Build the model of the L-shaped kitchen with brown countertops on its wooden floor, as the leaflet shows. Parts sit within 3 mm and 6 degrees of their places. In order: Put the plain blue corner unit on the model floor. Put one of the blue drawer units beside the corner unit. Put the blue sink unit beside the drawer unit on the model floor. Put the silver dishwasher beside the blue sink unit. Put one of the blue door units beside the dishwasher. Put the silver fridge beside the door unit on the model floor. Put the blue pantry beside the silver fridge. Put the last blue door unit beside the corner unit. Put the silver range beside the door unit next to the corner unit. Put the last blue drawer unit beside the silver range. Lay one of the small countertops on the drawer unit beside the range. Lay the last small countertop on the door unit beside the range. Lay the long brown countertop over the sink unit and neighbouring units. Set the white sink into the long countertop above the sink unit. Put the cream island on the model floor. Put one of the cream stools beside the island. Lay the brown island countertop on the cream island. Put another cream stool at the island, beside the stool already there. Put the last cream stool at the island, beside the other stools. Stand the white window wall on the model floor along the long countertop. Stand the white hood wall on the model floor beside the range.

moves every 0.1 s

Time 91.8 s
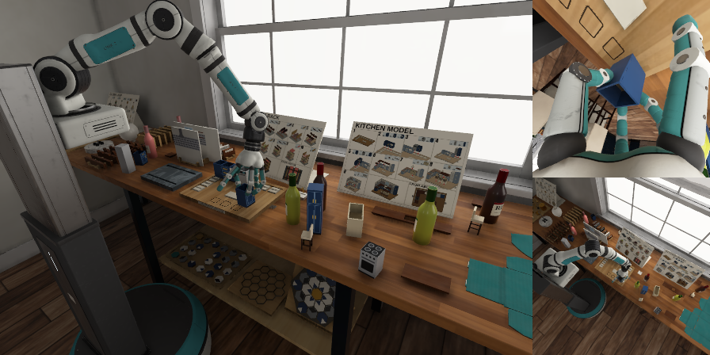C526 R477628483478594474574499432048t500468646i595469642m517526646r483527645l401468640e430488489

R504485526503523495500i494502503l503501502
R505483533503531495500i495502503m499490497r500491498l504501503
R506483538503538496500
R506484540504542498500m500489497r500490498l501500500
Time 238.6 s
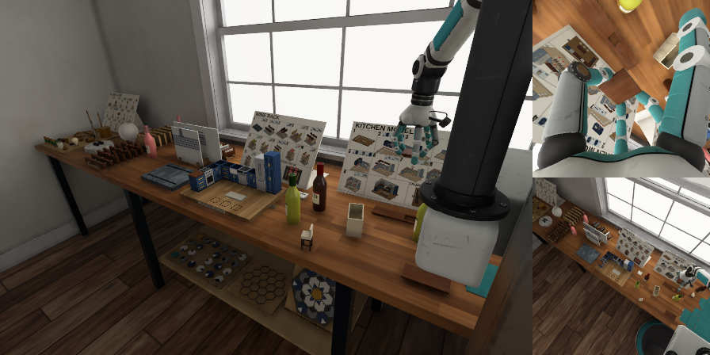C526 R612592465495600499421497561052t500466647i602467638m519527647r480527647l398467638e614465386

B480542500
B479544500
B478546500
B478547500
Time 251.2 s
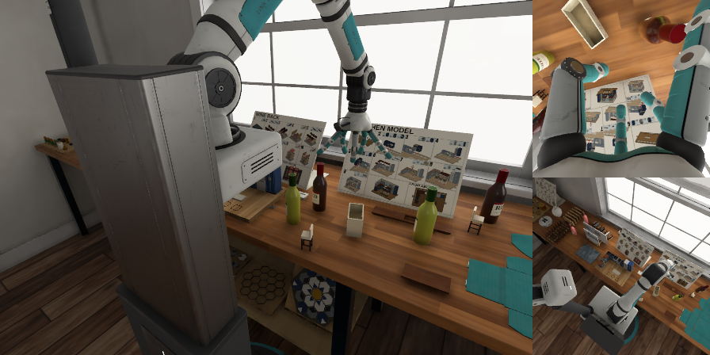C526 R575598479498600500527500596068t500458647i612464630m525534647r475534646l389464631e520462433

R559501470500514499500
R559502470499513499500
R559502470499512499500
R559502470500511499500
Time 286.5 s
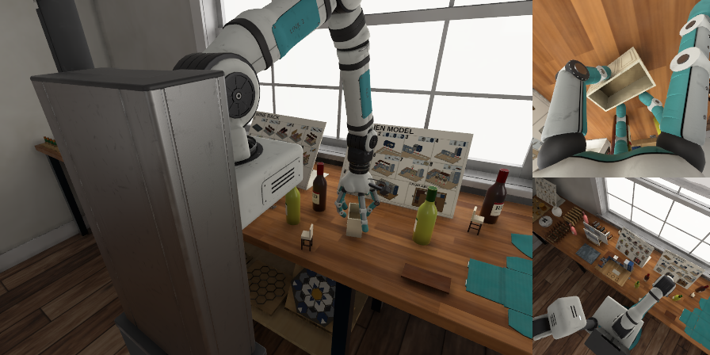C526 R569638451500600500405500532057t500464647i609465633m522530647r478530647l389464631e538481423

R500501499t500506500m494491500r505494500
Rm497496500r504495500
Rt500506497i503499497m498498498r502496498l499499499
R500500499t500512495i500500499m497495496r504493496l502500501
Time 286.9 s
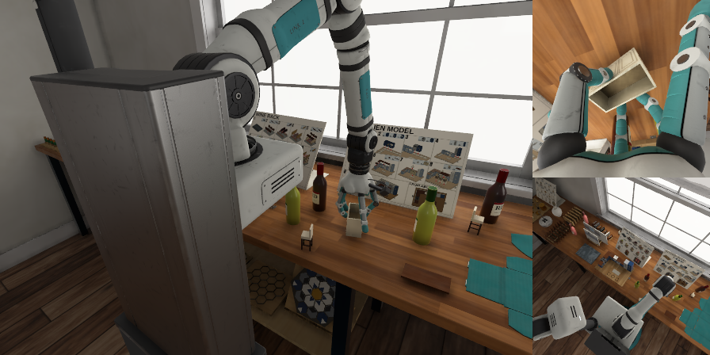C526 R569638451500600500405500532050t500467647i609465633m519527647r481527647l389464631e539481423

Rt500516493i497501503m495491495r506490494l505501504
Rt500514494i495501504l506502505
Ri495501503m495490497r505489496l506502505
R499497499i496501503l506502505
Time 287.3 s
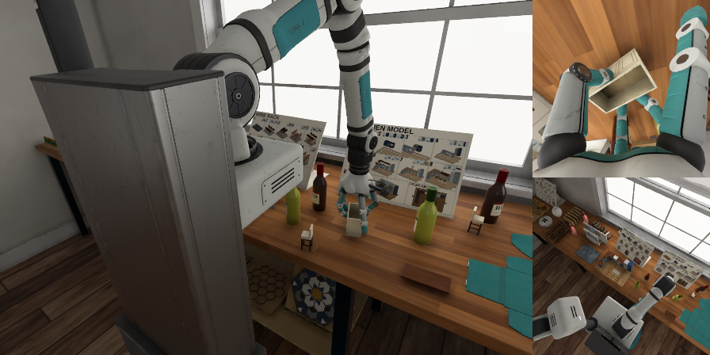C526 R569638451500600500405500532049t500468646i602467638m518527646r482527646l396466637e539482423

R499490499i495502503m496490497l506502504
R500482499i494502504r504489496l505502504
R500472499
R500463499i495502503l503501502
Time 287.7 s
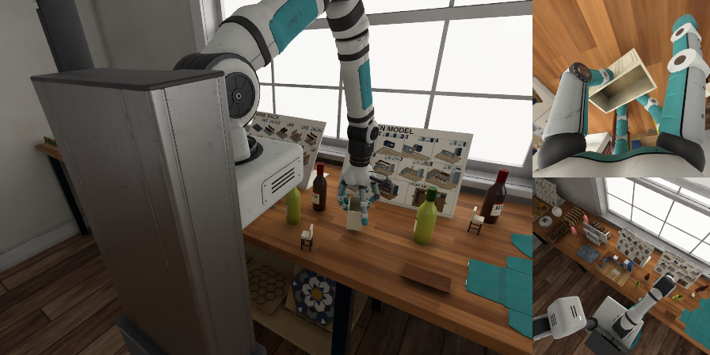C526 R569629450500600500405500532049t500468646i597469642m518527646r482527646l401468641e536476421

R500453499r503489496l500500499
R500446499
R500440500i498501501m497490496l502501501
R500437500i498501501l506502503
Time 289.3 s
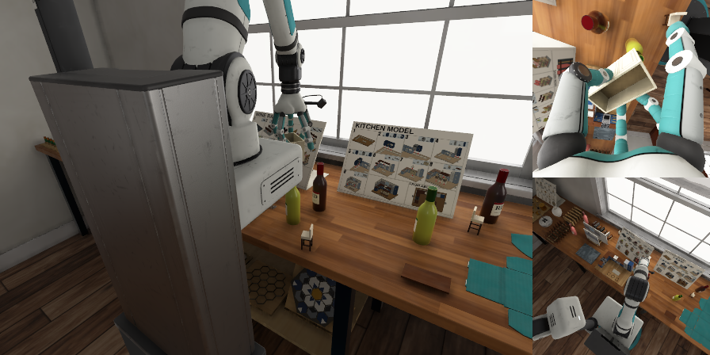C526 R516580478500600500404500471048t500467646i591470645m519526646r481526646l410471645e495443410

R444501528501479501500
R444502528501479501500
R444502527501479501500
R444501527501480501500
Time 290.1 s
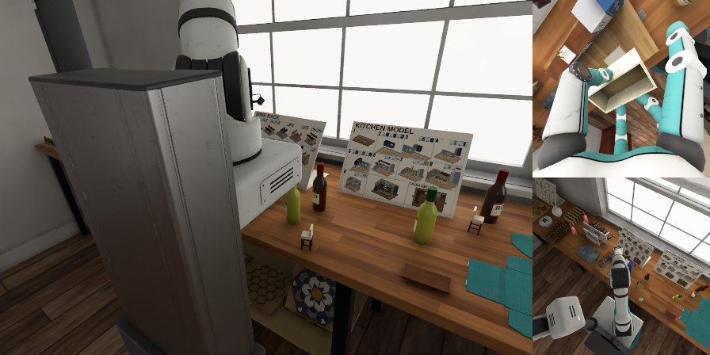C526 R469584503499600500436499424048t500467647i591470645m519526646r481526646l410471645e476452425

R469539515501490501500
R486554506501495501500
R497561501501498500500
R501561499
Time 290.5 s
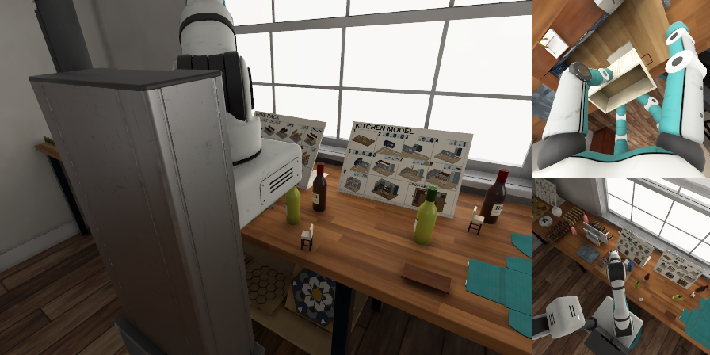C526 R462607506500600500442500419048t500467647i591470645m519526646r481526646l410471645e471465438

R501555498
R501547498m500489497r500488497
R501537498
R501527499
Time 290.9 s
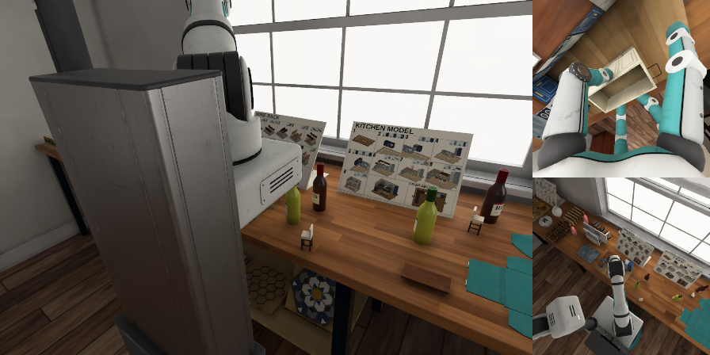C526 R462627506499600500442500419048t500467647i591470645m519526646r481526646l410471645e470479447

R501515499
R501505499
R501500498
hold
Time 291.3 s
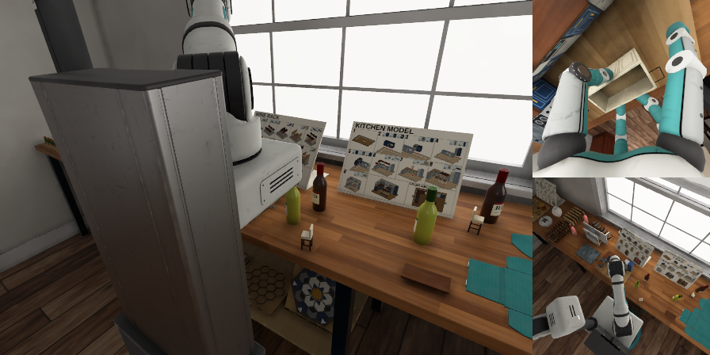C526 R463630506499600500442500419048t500467647i591470645m519526646r481526646l410471645e470482449

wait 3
R500499499
R500501499
R500503498
R499505498
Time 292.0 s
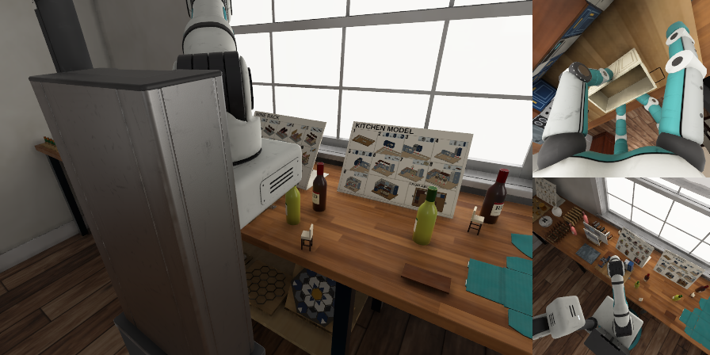C526 R463630506499600501441500419048t500467647i591470645m519526646r481526646l410471645e470483449

R499505498
R500505498
R501504498
R501504498m501489497r500488496
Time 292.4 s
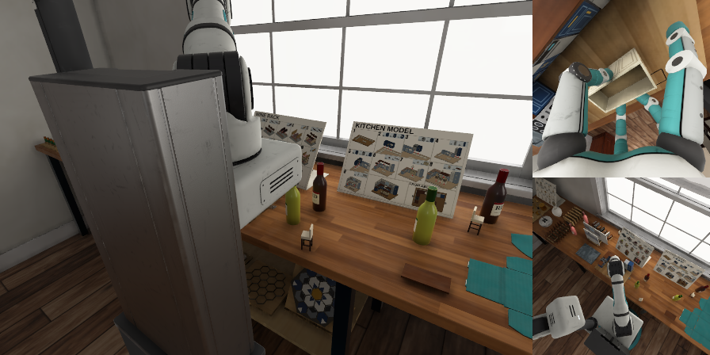C526 R462633506499600501442500419048t500467647i591470645m519526646r481526646l410471645e470484450

hold
R500500499
R500500499
hold
R500499499
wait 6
Rm502489497r499488497
Rt500514495m499493498r502492498
Rt500506498m501496499r499495499
Rt500499500m500499500r500499500
Rm501500500r499500500
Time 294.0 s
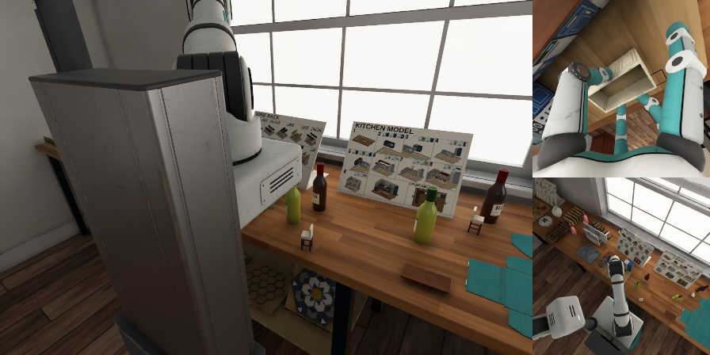C526 R462633506499600501441500419051t500465647i591470645m519526646r481526647l410471645e470485450

Rm501501500r499501500
Rt500500499
Rt500499500m502501500r498501500
Rt500496500m503503500r497503500
Rt500496500
Ri506498496r498503500l493498497
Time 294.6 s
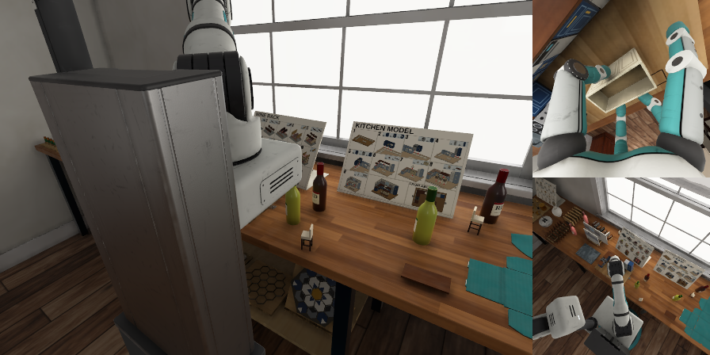C526 R462634506499600501441500419059t500461647i591470645m522530646r478530647l410471645e470485450

Rt500499500i513496492l487496492
R500494499i513496492m500501500l487496492
R500487499i514496490l488496491
R500481498i510497492l489497492
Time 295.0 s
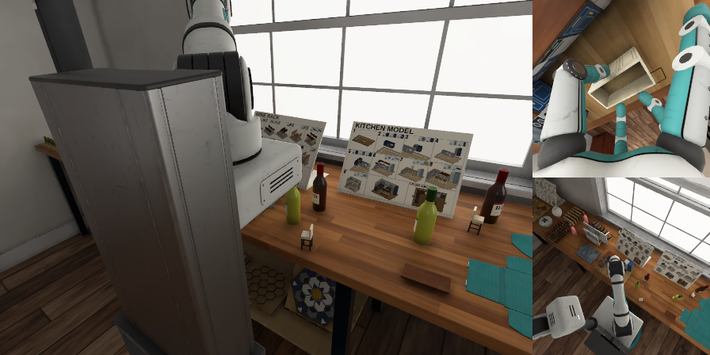C526 R462630506499600501441500419061t500461647i607465634m523531646r477531647l395466635e470483449

R500478498t500501500i508497493r501499500l491497492
R500470499t500504500m498497501r503496500
R501463499t500507500m496495501r505493500
R502453498t500510500m494492500r506492500
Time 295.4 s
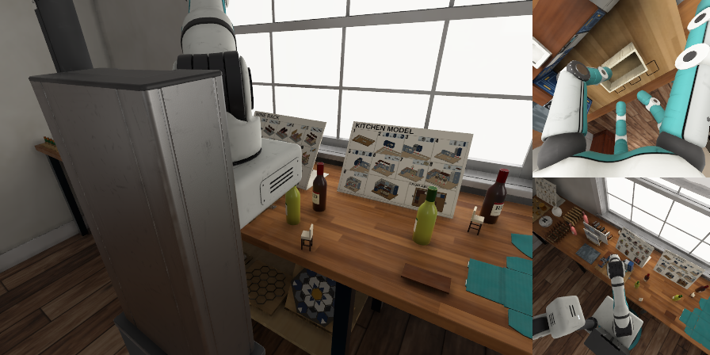C526 R462617506499600501441500419051t500466647i613463629m520528647r480526647l391464633e470474444

R504445497500502500500t500511500m493491500r507491500
R518447493500511499500t500510500m496495500r504495500
R537458487501522499500t500505500m496495500r504495500
R553475482501530499500t500501499m498498499r502498499l496499496
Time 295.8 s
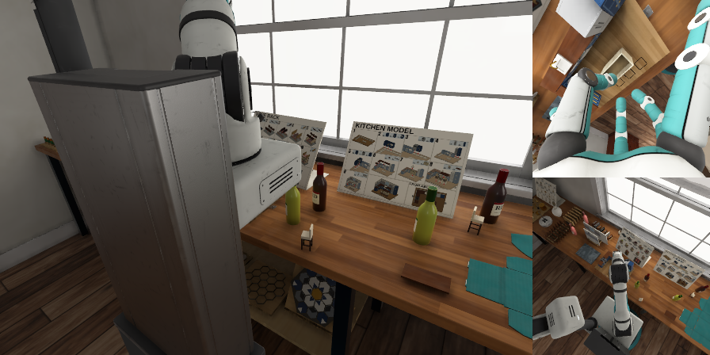C526 R473597502501600503425502434032t500477647i613463629m515520647r486519647l391465633e475459433

R561489479502534499500t500505498i499501501m496495498r504495498l497499497
R563497478502537499500t500502500i500501500m499498499r501499499l496499496
R563498478503539500500t500503499i499500500m498497499r502497499l497499497
R563498478503541500500t500506497i496501504m496494497r504494497l499500499
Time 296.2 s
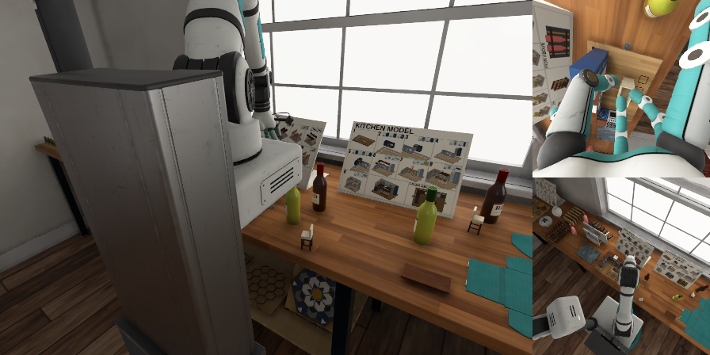C526 R500595493502600505401503484024t500480645i612464630m512517646r488516646l392465633e487454427

R564498478503543500500t500499501i501499499m500500501r499501501l496499496
R563498478504544500500l496499496
R562498478505545500500l496499497
R560498479505545500500i503499498
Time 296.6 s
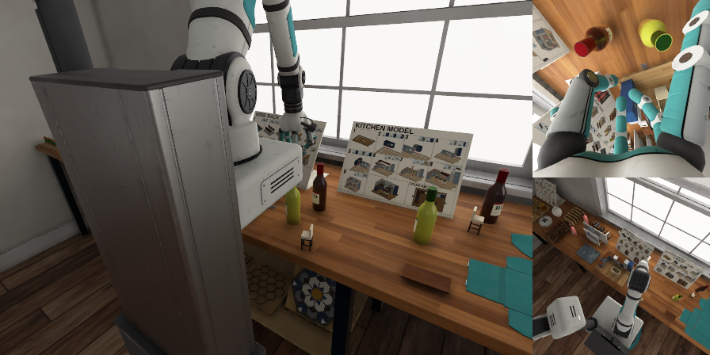C526 R527595484506599509413501549026t500479647i611464631m512517647r487517647l391465633e499452421

R558498480505544501500l496498496
R558498480506544502500i501500499l497499497
R557498480506545502500l498499498
R556498480506545503500
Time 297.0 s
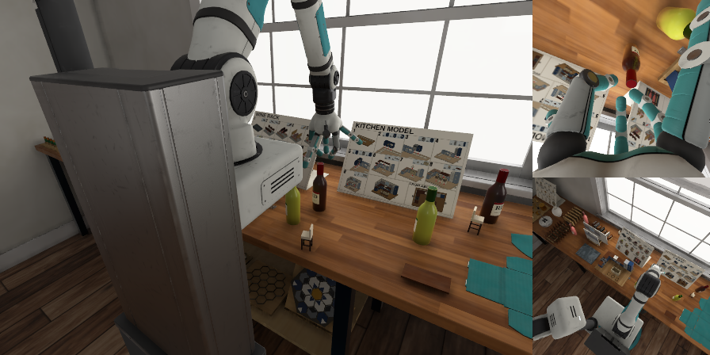C526 R552594476509599512462492592027t500478647i613463629m512517647r487518647l387463629e510452416

R556498481507544503500
R557498481507544503500
R556498480507544504500
R556498480508544504500
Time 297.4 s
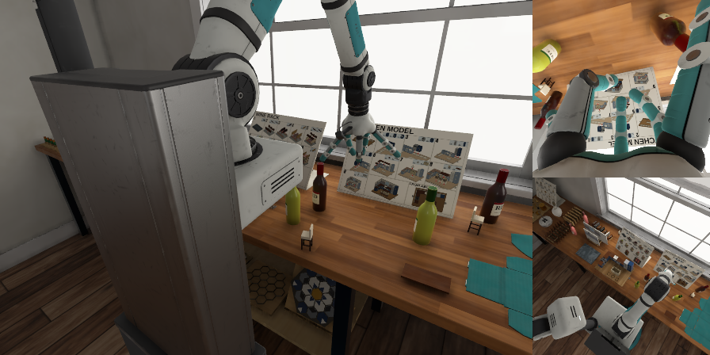C526 R576594468512598515527482595027t500478647i612463629m512517647r487518647l387463629e520454412

R556498480508544504500
R557498480509544505500
R558498480509543505500
R560498479509543506500
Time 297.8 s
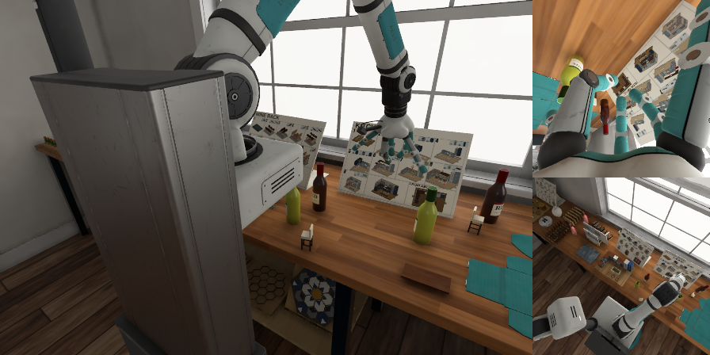C526 R601593459516597519580476556027t500478647i612463629m512517647r487518647l387463629e531459407

R561498478510543506500
R562497478510543506500
R562497478510541506500
R563498479510539506500
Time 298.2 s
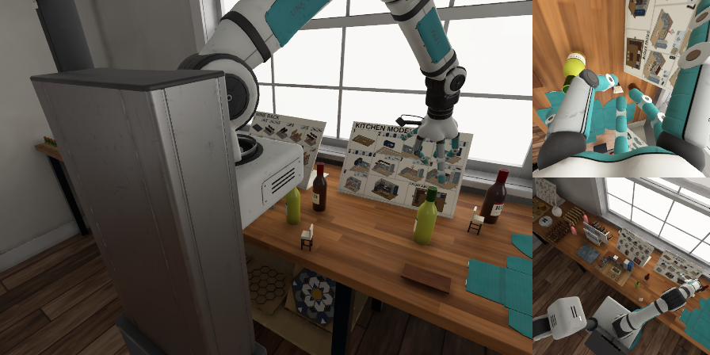C526 R628593450519596522598482494027t500478647i612463629m512517647r487518647l387463629e543468402

R563498479510537506500
R561499479509534506500
R558502480508531506500
R547517483507526505500
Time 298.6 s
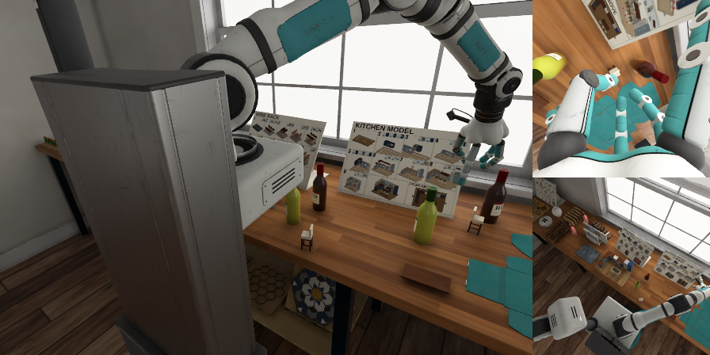C526 R654594441521595524584495447027t500478647i612463629m512517647r487518647l387463629e555483397

R534535488506521503500
R519545493504513501500
R506545498502505500500
R499538500
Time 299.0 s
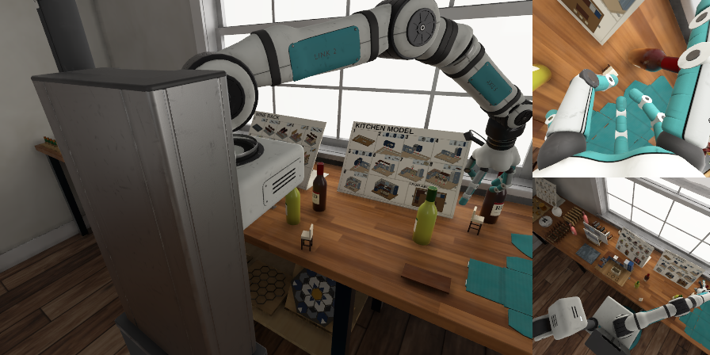C526 R662613439522594526575501434027t500478647i612463629m512517647r487518647l387463629e562502396

R498530501
R498518500
R498508500
hold
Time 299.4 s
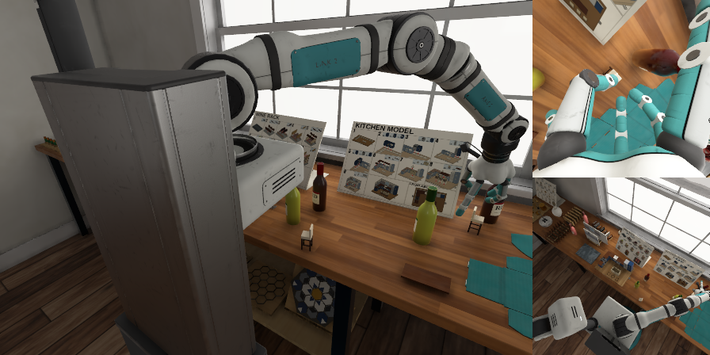C526 R662620439522594526575500434027t500478647i612463629m512517647r487518647l387463629e564509396

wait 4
R498498500
hold
R498498500
hold
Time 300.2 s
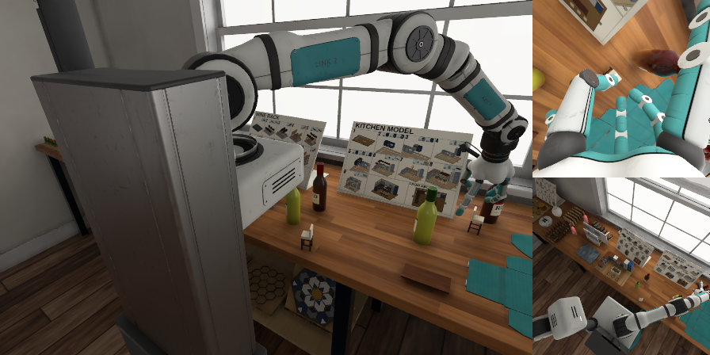C526 R662619439522594526575500434027t500478647i612463629m512517647r487518647l387463629e564509396

hold
R496510501500498500500
R495522501500496500500
R496529501
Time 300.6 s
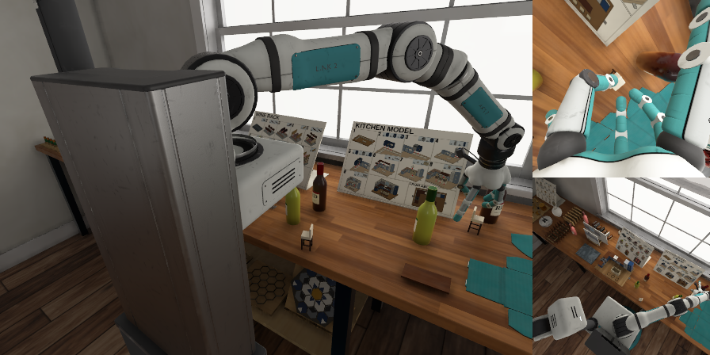C526 R661626440521594526577500437027t500478647i612463629m512517647r487518647l387463629e564512396

R498528500500499499500t500502500m499498500r501498500
R498523500t500505500m497496500r503496500
R498515500t500505500m497496500r503496500
R499506500t500505500m497495500r503496500
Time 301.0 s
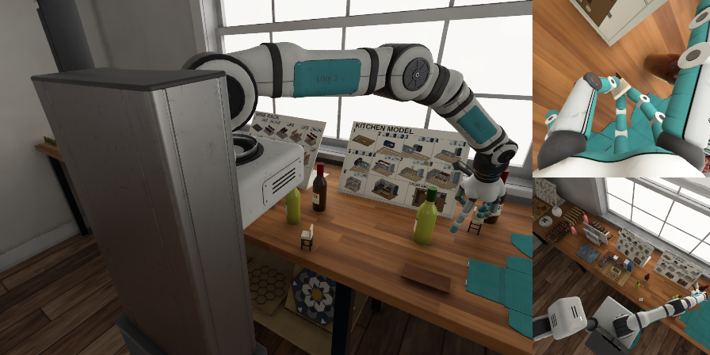C526 R660635440522594526578500437018t500483647i612463629m510514647r490514647l387463629e564521397

R499501500t500505500m497495500r504495500
Rt500505500m497495500
Rt500505500m496495500r504495500
Rt500506499m496495499r504495499
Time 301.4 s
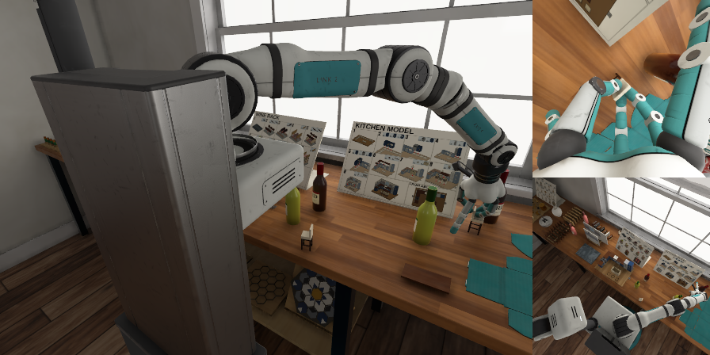C526 R660635440522594526577500437007t500489647i612463629m507509648r493510648l387463629e564522397

Rt500506500m495494502r504494500
Rt500502499m497497498r503496499
Rt500505496i498501502m495494494r504495496l501500501
Rt500509494i494502505m494492491r506493493l505502504
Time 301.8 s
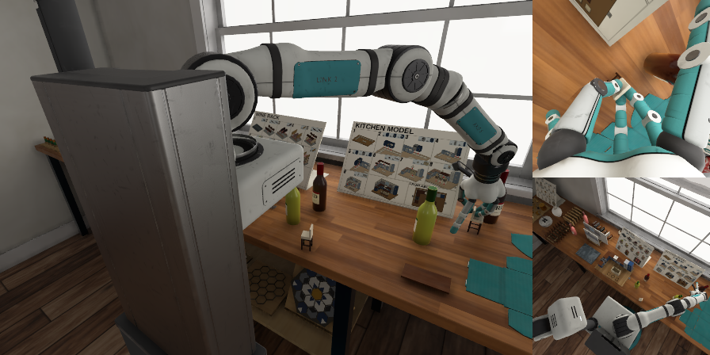C526 R660635440522594526577500437004t500490647i611464630m506507648r493508648l388463630e564522397

Rt500510494i494502505r506493494l506502505
R499497499i494502505l506502505
R499490499i494502505l506502505
R499481500i494502505l506502505
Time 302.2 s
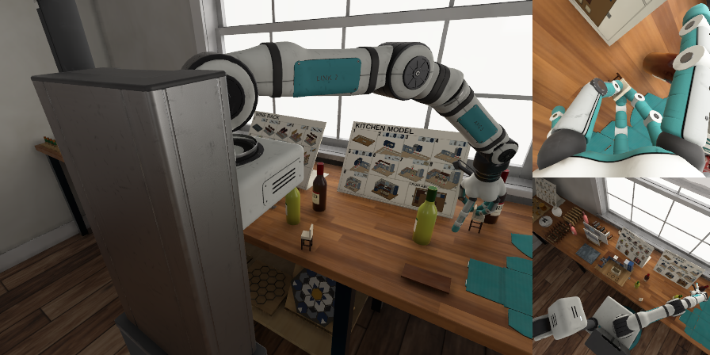C526 R661633440522594526577500437004t500490647i604466637m506508647r494508647l395466636e564520397

R499470500i494502504l506502504
R498461500i494502504l506502504
R499450499i495502503l506502504
R499442499i495502503l507502504
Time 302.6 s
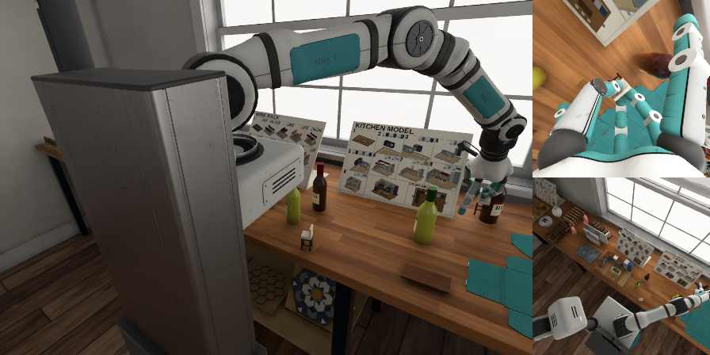C526 R661615440522594527577499437004t500490647i597469641m506508647r494508647l403468641e563507396

R499433500
R497428500i496501502
R492427501499498501500i497501502l504501502
R484432504499496501500
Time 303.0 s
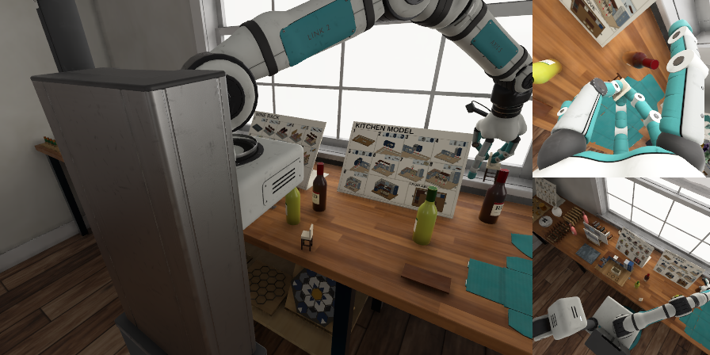C526 R659585440522594526579499438004t500490647i593470644m506508647r494508647l408470644e558487395

R466452509499494501500
R448474514498492501500
R435491517497490501500i500500499l502501500
R430498518497488501500
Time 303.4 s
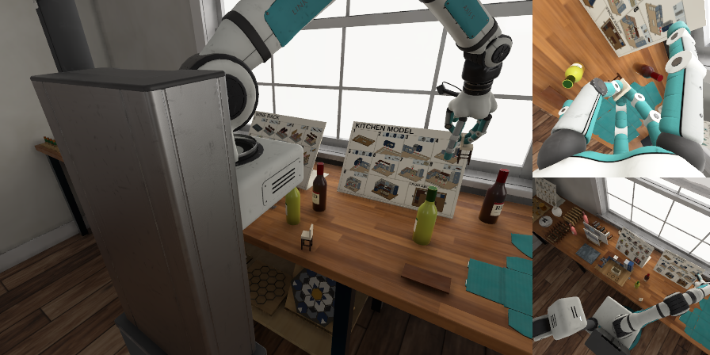C526 R636576446518595526586498449004t500490647i592471644m506508647r494508647l411471645e545467396

R428501518497487501500i499500500
R428500518497486502500i497501501
R428500518498485502500
R428501518498485502500
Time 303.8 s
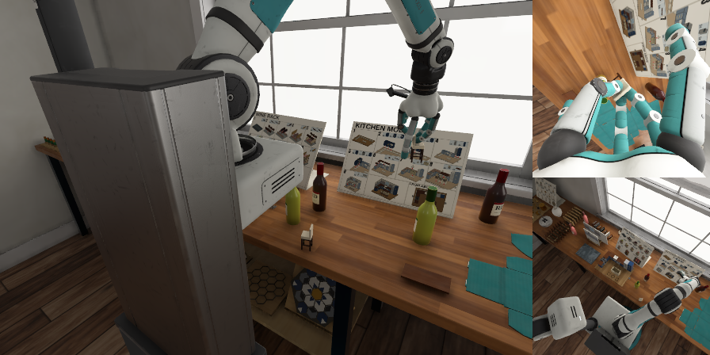C526 R605576455511596526595498468004t500490647i589471645m506508647r494508647l412471645e531454398

R428501518498484502500
R428501518498484502500
R429501518499484502500
R429501518499483502500
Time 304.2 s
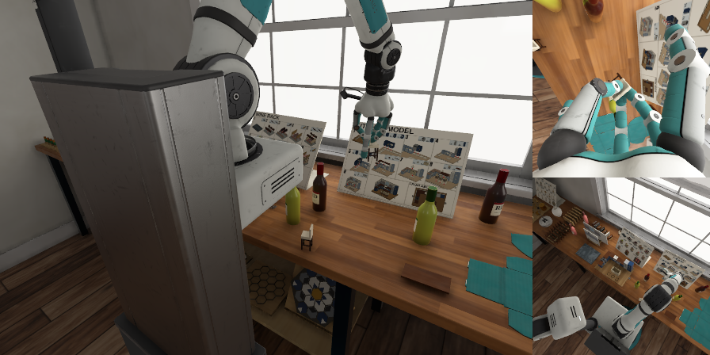C526 R574577463504597525600499491004t500490647i589471645m506508647r494508647l411471645e517447400

R429500518499482502500
R429500519500482502500
R430501519500483502500t500510494m493493495r505494495
R430501518500483502500
